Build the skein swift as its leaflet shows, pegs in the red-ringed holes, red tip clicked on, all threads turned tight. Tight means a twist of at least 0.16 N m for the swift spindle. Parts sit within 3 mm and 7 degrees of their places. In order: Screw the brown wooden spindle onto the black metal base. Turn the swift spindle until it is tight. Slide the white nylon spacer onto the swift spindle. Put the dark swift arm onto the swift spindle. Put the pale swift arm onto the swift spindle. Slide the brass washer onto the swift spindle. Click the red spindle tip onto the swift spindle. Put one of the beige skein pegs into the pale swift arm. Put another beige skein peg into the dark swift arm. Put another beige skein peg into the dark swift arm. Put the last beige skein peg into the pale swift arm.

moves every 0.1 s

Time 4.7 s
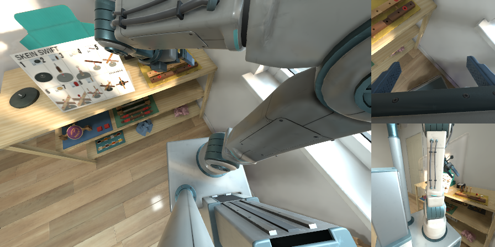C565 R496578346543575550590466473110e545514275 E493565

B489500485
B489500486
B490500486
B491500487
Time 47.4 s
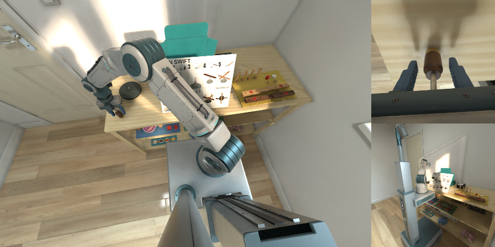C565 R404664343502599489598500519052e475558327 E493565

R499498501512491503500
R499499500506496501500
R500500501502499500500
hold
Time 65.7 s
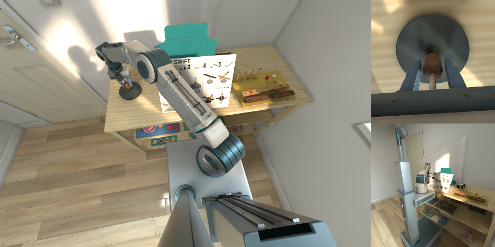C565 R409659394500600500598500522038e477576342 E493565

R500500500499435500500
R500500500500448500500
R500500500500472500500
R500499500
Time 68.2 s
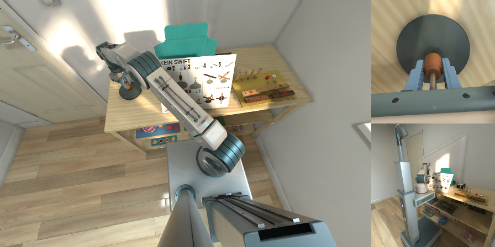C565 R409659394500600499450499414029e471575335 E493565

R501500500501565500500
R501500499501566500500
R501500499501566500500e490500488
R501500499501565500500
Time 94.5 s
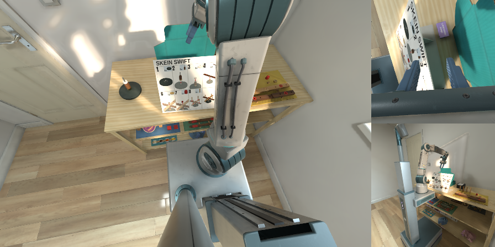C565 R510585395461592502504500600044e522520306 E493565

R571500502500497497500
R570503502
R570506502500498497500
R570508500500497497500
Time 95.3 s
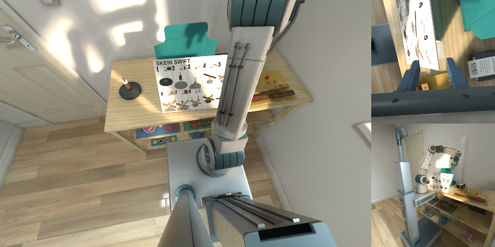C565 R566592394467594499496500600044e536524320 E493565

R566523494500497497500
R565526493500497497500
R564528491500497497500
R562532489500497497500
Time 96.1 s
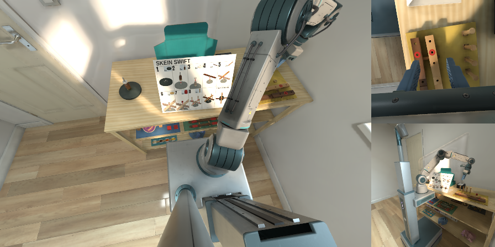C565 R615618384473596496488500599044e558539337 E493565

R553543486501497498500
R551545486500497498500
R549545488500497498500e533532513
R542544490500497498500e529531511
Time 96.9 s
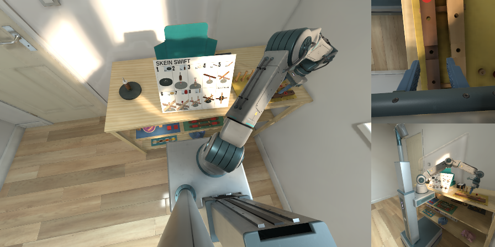C565 R645653376477597496481500598044e582563344 E493565

R509530497
R503517499
hold
hold
hold
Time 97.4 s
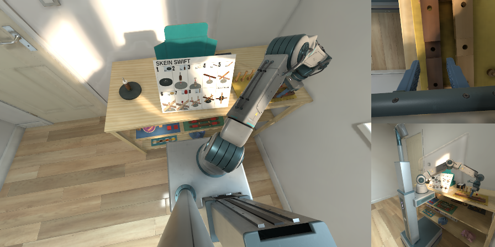C565 R647659375478597496481500598044e585567345 E493565

hold
R500510500
R499520501500501500500
R499525501
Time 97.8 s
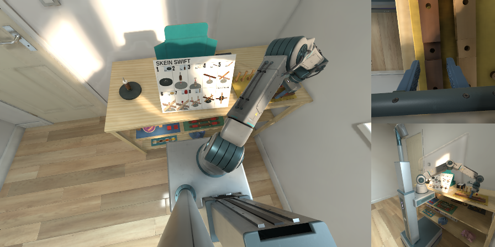C565 R646664376477597496482500598044e585569346 E493565

R500520500
R500511499
hold
hold
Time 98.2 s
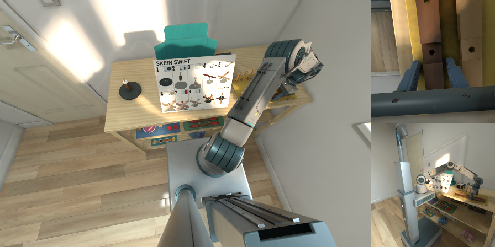C565 R646668375477597496482500598044e586572347 E493565

R500500500500500500460
R500500500500500500460
R500500500500500500460
R500500500500500500490
R500498500500500500490
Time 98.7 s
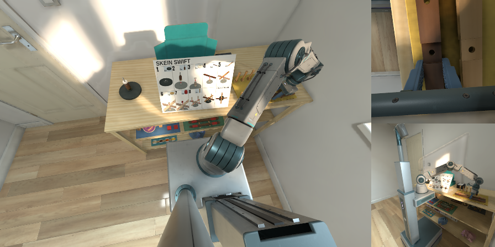C565 R646668375477597496482500598030e586572347 E493565

R500490500500500500490
R500481500
R499473500
R499471500
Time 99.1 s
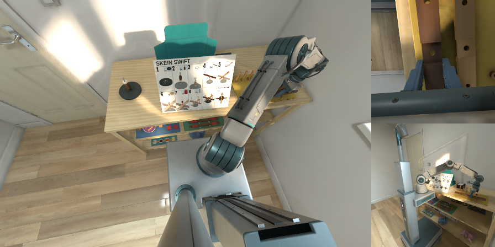C565 R646660376478597496482500598030e585568346 E493565

R500475500
R500481499
R500490499
R500496500
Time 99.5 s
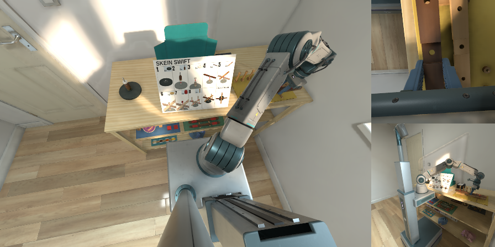C565 R646654375478597496482500598030e584564344 E493565

hold
hold
hold
R496482501
R491465502500499500500
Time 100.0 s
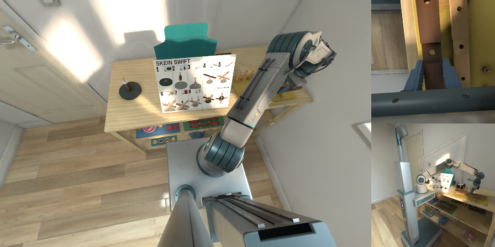C565 R646653375477597496482500598030e583564344 E493565

R479448505500497499500e476471495
R468445508500496500500e468468495
R458445513500495500500
R452449513500494501500
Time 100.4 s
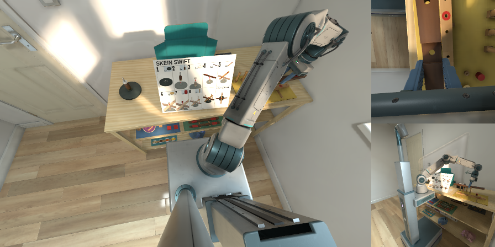C565 R637634378478598495478500598030e572551341 E493565

R448453514500493501500
R445456515500493501500
R443460515499493500500
R441463514499493500500
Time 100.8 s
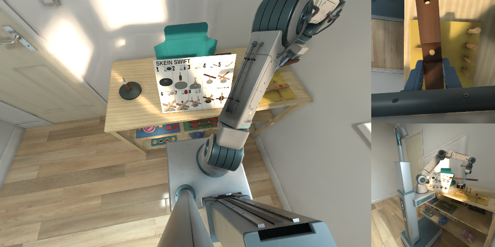C565 R614614385479598493468500595030e557539336 E493565

R439466511500493501500
R437468508500493501500
R436470505500493501500
R435472503500492500500
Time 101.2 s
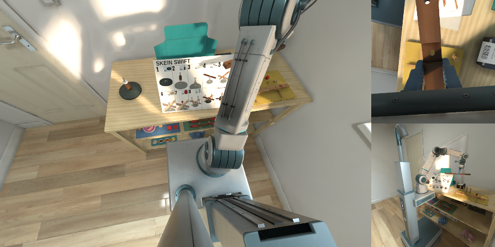C565 R589601389480597491459500591030e544530328 E493565

R434474501500492500500e471484476
R433476500500493501500
R433479498499493501500
R433480497500493501500
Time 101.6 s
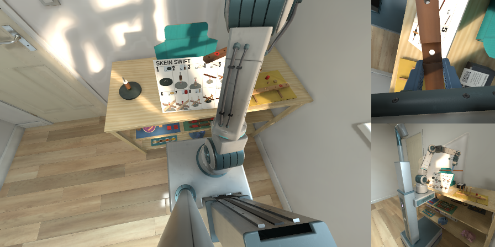C565 R562591390481597489450500586030e533524318 E493565

R433481496500493500500
R431481495500493500500
R431483494499493500500
R431484493499494501500
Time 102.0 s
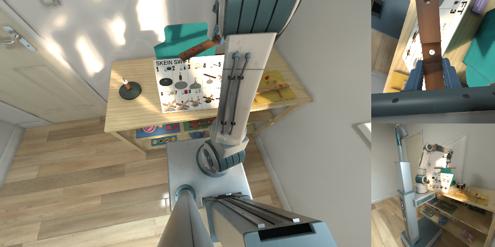C565 R535584388483598487442500581030e527520309 E493565

R432485493500494501500
R432486493500493501500
R431487492500493501500
R430489493500493501500
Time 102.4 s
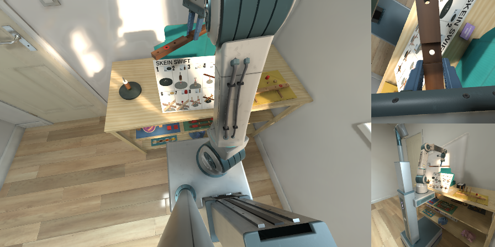C565 R507578386483597485434500575030e522520306 E493565

R430492494500493500500
R430494495500493500500e474508507
R429497496500494500500e470511510
R429500497500494501500
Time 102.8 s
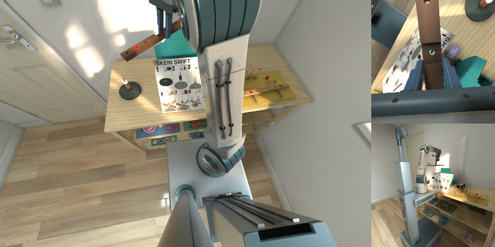C565 R479576384485598484428501569030e512523308 E493565

R430505499500494501500
R431510502500493501500
R432518505500494500500
R435526508500494500500
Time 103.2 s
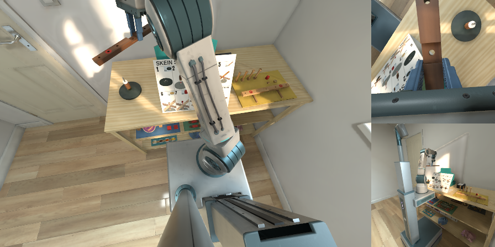C565 R451579385486597482422500562030e499531316 E493565

R442537512500495501500
R449545515500496501500
R457551515500497501500
R464553514501497500500
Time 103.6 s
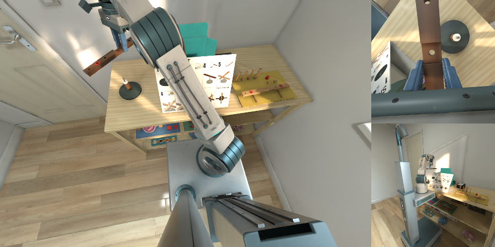C565 R430596390487597481418501558030e486547327 E493565

R473549511
R481542509501499501500
R487536506500499501500
R490533505
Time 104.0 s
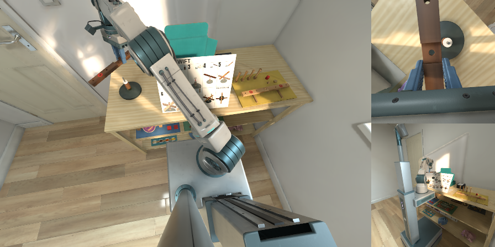C565 R422612393487597481417500556030e480557332 E493565

R492533504
R494533503
R496533502500499500500
R496533501
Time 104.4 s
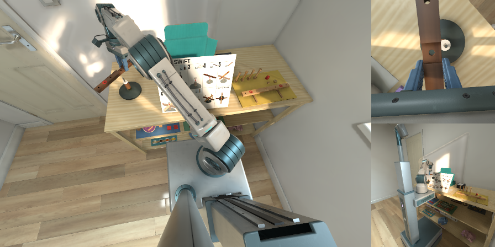C565 R418628395488597481417500555030e477563334 E493565

R497532501
R499528500e493508499
R500517500
R500506500
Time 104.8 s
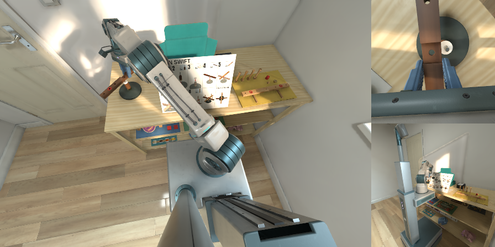C565 R417639395488597481416500555030e475567334 E493565

hold
hold
hold
R494501504
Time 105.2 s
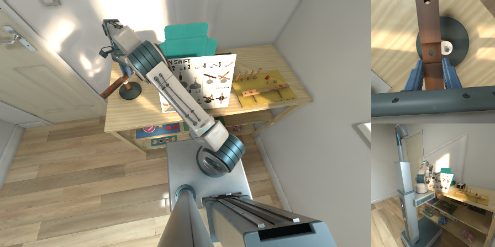C565 R417639395488597481416500555030e474566334 E493565

R488502508
R485503510
R488503508
R494503504
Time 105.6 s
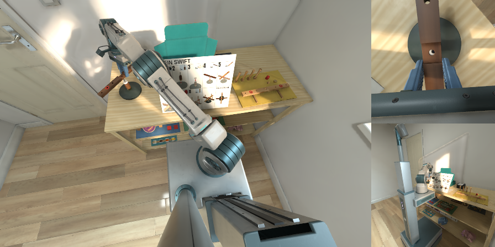C565 R413640398488597481416500555030e473577339 E493565

R498505501
R499505500
R500506500
R500510500
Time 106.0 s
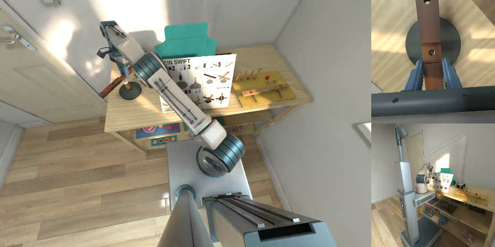C565 R412643398488597481416500555030e473579340 E493565

R501514499
R500516499
R500514499
R500509500
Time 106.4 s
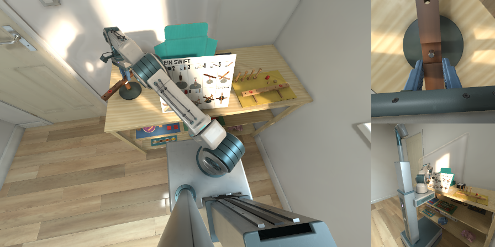C565 R412649398488597481416500555030e472580339 E493565

hold
hold
R500500500500500500513
hold
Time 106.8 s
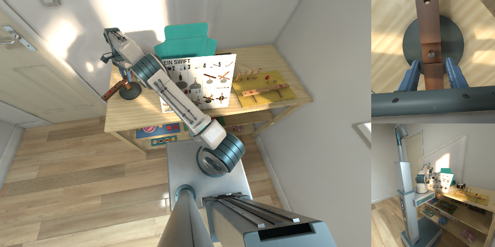C565 R412649398488597481416500555043e472580339 E493565

hold
hold
R501492500
R501477500
R505458500
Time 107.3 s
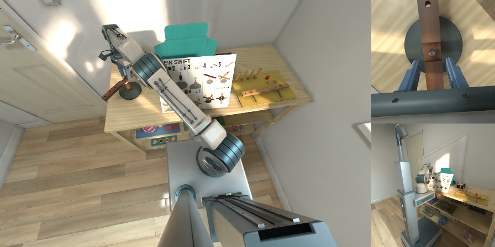C565 R412643398488597481416500555043e472579339 E493565

R513443500500501500500
R525438500500503500500
R537441501500504500500
R547448501499505501500
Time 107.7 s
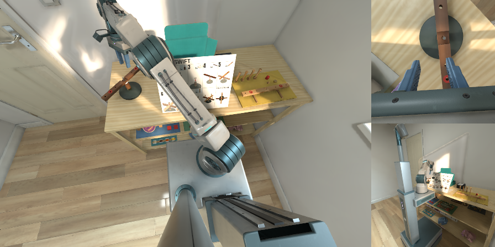C565 R423620398487597482419500558043e478564336 E493565

R554453502499505501500
R559458502499505500500
R560461502499505500500
R562466502499506500500
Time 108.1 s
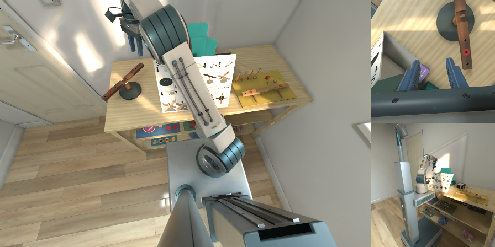C565 R446604399484597482423499564043e491545330 E493565

R564469502499506500500e530471486
R566473502499506500500e529475487
R566477502498506501500e529478489
R568480501498506501500
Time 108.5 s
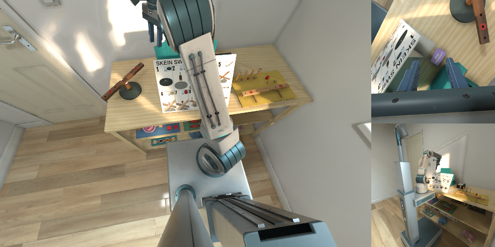C565 R469594399482597482428500569043e503534325 E493565

R569483501498506501500
R569486500499505501500
R570490501498505501500
R570492500498505501500
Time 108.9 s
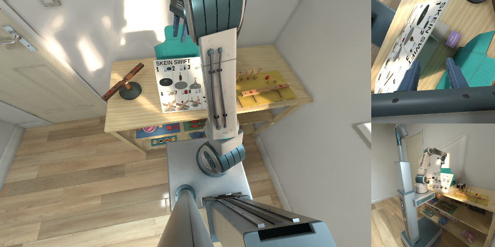C565 R500588399478596481434500575043e515528322 E493565

R570495500498505501500
R570497500499505501500
R571500500498505502500
R570502500498505502500
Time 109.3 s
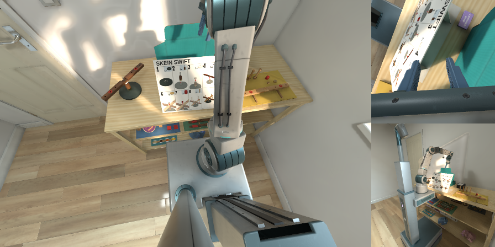C565 R528587399474595481440500580043e525527323 E493565

R570505499498505502500
R569508499499505501500
R569512499499505501500e522511517
R568515499499505501500
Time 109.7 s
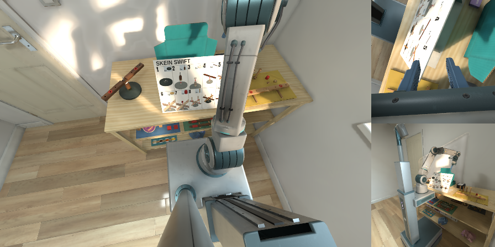C565 R556591398471594481446500584043e535529328 E493565

R567519498499506501500
R566522498499506501500
R565527497499506501500
R563531497499506501500
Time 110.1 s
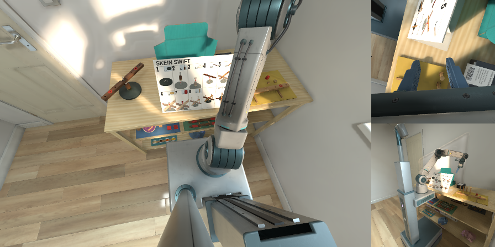C565 R582600397467593482453500588043e547536335 E493565

R562534496499506501500
R560537497500506501500
R557541497500506501500
R555544496500507500500
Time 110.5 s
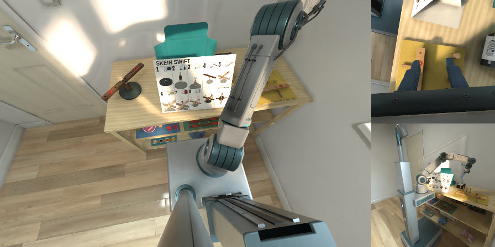C565 R606615395464592485460500592043e562547342 E493565

R553546495500507500500
R552547495500507500500
R552548496500506500500
R550547496500506500500
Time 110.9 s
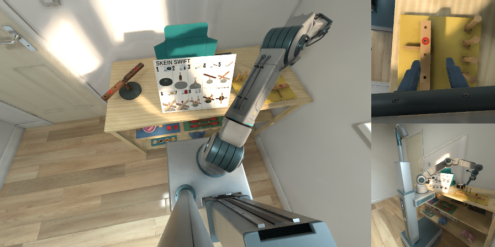C565 R627634393462592488469500595043e578562346 E493565

R546546496500505500500
R540543496500505500500
R534540497500504500500
R527535498500504500500
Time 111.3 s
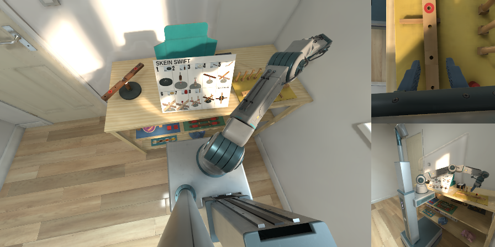C565 R642651391461591490475500597043e593581345 E493565

R518530499
R510521500
R504510501
R501502500
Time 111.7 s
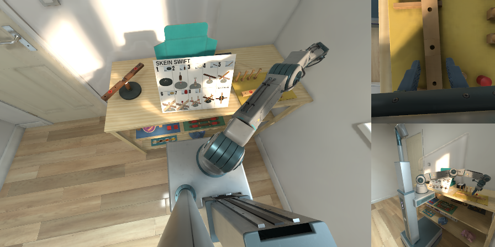C565 R646658391460591490477500597043e599591344 E493565

R500500499500501500500
hold
R500500500
R500501500
R500510500
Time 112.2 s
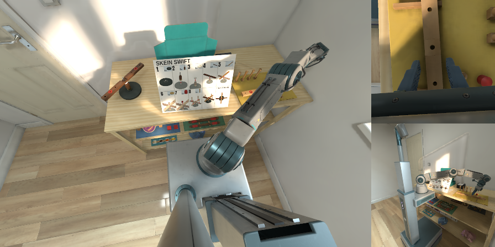C565 R646658391460591491477500597043e599591344 E493565

R500519500500501500500
R500523500
R501519501
R500511501
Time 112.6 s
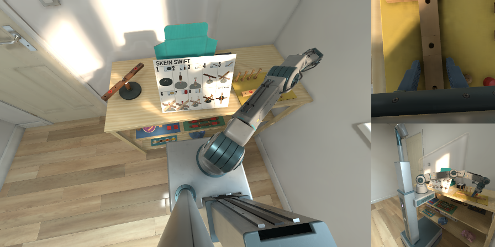C565 R646666391460591491478500598043e600595344 E493565

R500505500
hold
R500499500500500500460
R500499500500500500460
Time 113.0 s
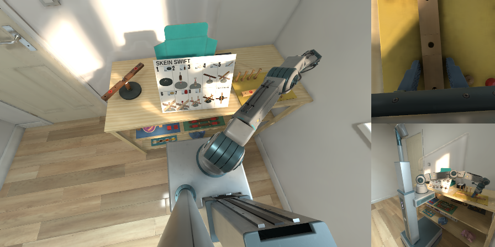C565 R646667391460591491478500598034e600596344 E493565

R500500500500500500467
hold
R500498500
R500490500
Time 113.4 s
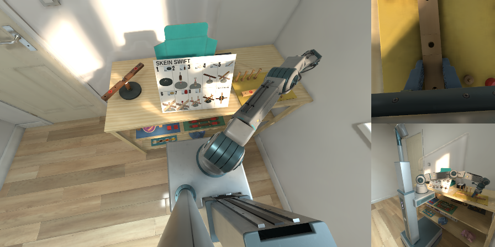C565 R646667391460591491478500598029e600596344 E493565

R500481500
R499473500
R499472499
R500475500
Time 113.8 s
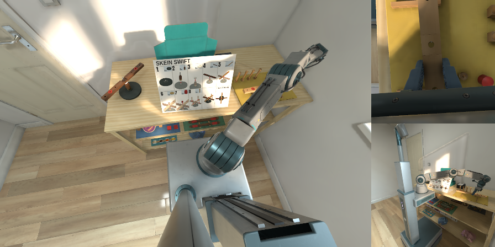C565 R646660391460591491478500598029e599591343 E493565

R500481499
R500489500
hold
hold
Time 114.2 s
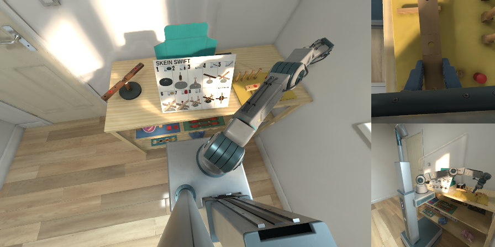C565 R646653391460591491478500598029e600589343 E493565

hold
R498481499
R495461499e492479499
R488442498e484463500
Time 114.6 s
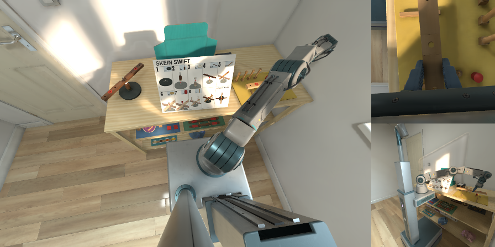C565 R645646391460591491478500598029e598585343 E493565

R479437496500501500500e476452500
R469436495e466442499
R460440492
R452448491500501501500
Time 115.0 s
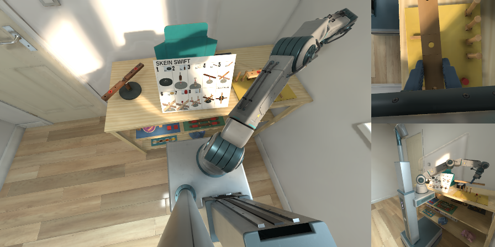C565 R634622389461592492479500598029e586564342 E493565

R446454491
R440461492499502500500
R436467494499502500500
R433473496500503500500
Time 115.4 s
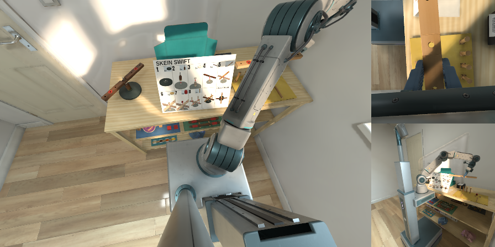C565 R611606386460592493482500598029e565542336 E493565

R432476499500504501500
R431479502500505501500
R430482504499505501500e460476475
R430485505499505500500
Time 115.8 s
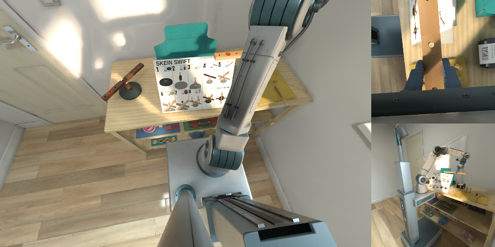C565 R584597387460591495488500599029e548529326 E493565

R430486506500505501500
R430487507500505501500
R430488507500506501500
R429489509500506500500
